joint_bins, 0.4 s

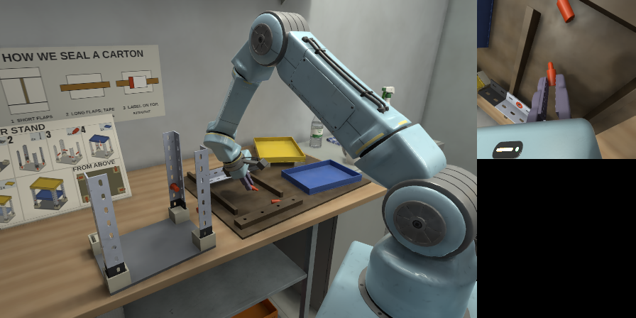R joints 17 49 1 99 -52 56 -18, 528 -222 51, -25 -38 -89, -32 90 -29, 12. Torso joints 578. Base. Camera 90 480 480, 52 -77 -38, -83 -56 -1

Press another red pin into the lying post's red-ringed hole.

137 118 127 138 130 73 186 0 129 128 128 128
